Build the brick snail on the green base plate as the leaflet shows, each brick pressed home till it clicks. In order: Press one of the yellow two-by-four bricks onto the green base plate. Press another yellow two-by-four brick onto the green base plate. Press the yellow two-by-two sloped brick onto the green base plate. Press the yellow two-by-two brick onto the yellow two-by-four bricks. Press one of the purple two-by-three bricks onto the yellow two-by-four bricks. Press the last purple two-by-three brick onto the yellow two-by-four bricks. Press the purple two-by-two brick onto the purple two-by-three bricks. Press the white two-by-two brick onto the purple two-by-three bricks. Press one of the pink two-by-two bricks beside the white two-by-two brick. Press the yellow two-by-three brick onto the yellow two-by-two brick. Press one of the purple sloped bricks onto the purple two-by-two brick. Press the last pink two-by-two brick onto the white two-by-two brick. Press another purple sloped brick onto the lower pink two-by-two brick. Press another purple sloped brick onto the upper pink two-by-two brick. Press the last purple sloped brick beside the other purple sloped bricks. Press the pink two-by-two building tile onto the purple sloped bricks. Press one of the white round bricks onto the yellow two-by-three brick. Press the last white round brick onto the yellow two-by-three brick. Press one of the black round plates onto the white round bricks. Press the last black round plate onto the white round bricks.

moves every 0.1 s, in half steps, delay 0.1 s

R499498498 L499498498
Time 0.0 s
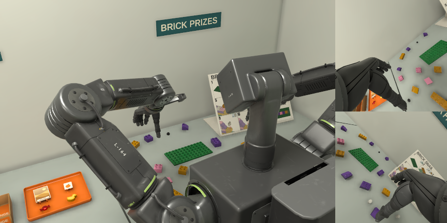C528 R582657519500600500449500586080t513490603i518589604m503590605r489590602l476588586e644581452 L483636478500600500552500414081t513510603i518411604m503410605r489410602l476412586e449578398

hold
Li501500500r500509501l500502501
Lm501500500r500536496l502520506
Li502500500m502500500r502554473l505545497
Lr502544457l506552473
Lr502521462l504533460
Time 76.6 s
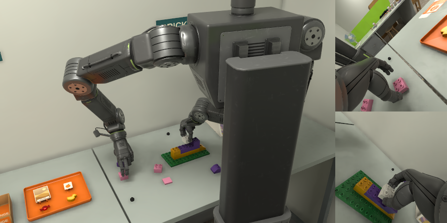C528 R516685540501600500453501588025t513519604i521557605m506558605r491535547l482535543e597640491 L450695501500600500459500591055t512494604i520427605m506427605r492466555l482467550e430591485

hold
hold
R507504496501506502500
R511510493501510502500
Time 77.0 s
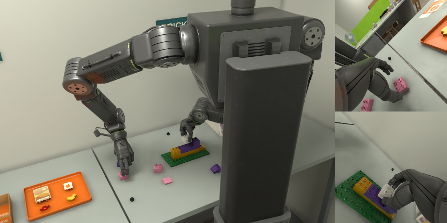C528 R516685541501600500453501589025t514520604i520558606m504558604r491536547l482535543e597640491 L450695501500600500459500591055t512494604i520427605m506427605r492466555l482467550e430591485

R512518493501510502500
R509520497
R508518500
R508512502500502500500
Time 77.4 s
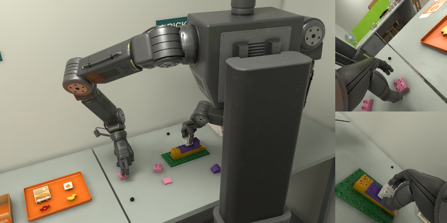C528 R517688540500600500458499591025t515520604i520558606m504558604r491536547l482535543e598641489 L450695501500600500459500591055t512494604i520427605m506427605r492466555l482467550e430591485

R505508504
R503506503t502530489m500487495
R502504499
R503502497
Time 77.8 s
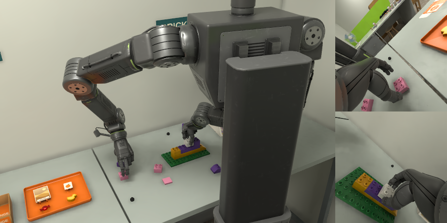C528 R518690541500600500458500591025t514519604i520558606m505558604r491536547l482535543e598641489 L450695501500600500459500591055t512494604i520427605m506427605r492466555l482467550e430591485

R502502499
R501500502
R501500504
hold
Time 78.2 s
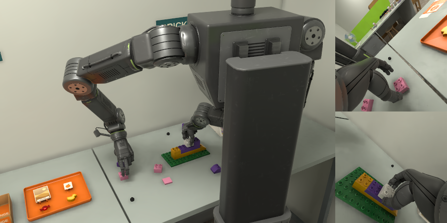C528 R518690541500600500458500591025t514519604i520558606m505558605r491536547l482535543e598640489 L450695501500600500459500591055t512494604i520427605m506427605r492466555l482467550e430591485

R502502499
R506502495
R506510493
R506518495
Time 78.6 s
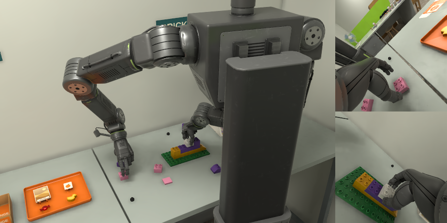C528 R518690541500600500458500591025t513520604i520558606m505558605r491536547l482535543e598641489 L450695501500600500459500591055t512494604i520427605m506427605r492466555l482467550e430591485

R505520497
hold
hold
Rt502530489
